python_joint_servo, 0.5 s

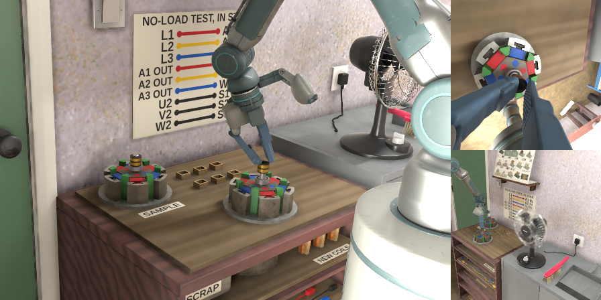R joints 8 38 111 -27 47 -127, 480 -145 140, -24 -30 -92, -59 -71 38, 14. Torso joints 304. Camera -204 929 604, 56 -75 -34, -79 -61 6
arm.servo_j([0.140, 0.655, 1.930, -0.468, 0.815, -2.223])
arm.gripper.move(0.014)
torso.move(0.304)

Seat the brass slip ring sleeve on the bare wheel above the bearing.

arm.servo_j([0.139, 0.684, 1.926, -0.477, 0.794, -2.208])
